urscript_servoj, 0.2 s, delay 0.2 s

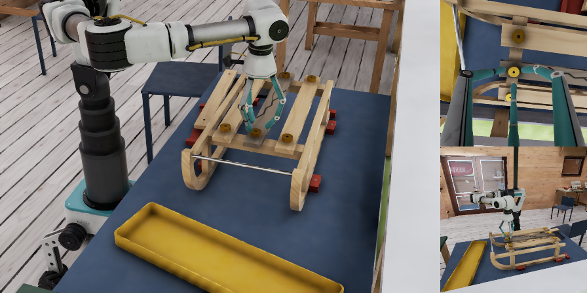R joints 106 50 -97 81 -83 92 148, 603 -265 212, 0 0 -100, 45 89 0, 43, tips 0 -28 199, 24 14 199, -24 14 199. Torso joints 291. Base. Camera 795 -1445 907, -20 82 -54, 97 24 1
servoj([1.8483, 0.8679, -1.6944, 1.4217, -1.4550, 1.6143, 2.5858])
rq_move(192)
set_thumb([0.000, -0.028, 0.199])
set_index([0.024, 0.014, 0.199])
set_middle([-0.024, 0.014, 0.199])
set_torso([0.291])
set_base([0.000, 0.000, 0.0000])

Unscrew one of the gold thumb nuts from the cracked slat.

servoj([1.8145, 0.8719, -1.7052, 1.4317, -1.4692, 1.5747, 2.8654])
set_index([0.024, 0.014, 0.200])
set_middle([-0.024, 0.014, 0.200])
